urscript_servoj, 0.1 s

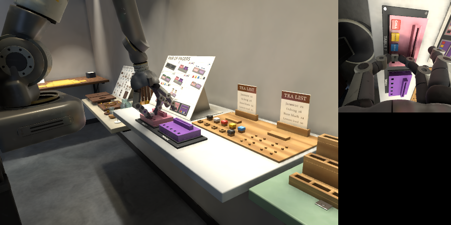R joints 21 27 39 129 -51 34 53, 489 92 58, 12 -2 -99, 97 -19 12, 15, tips 0 -20 176, 30 95 176, 0 19 178, -30 94 176. Torso joints 783. Base. Camera -45 -681 327, 61 74 -29, 76 -65 -7
servoj([0.3632, 0.4670, 0.6752, 2.2505, -0.8831, 0.5933, 0.9210])
rq_move(229)
set_thumb([0.000, -0.020, 0.176])
set_index([0.030, 0.095, 0.176])
set_middle([0.000, 0.019, 0.178])
set_ring([-0.030, 0.094, 0.176])
set_torso([0.783])
set_base([0.000, 0.000, 0.0000])

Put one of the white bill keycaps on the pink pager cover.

servoj([0.3506, 0.4762, 0.6607, 2.2519, -0.8953, 0.5813, 0.9382])
rq_move(254)
set_thumb([0.000, -0.013, 0.174])
set_middle([0.000, 0.009, 0.174])
set_base([0.000, 0.000, 0.0002])
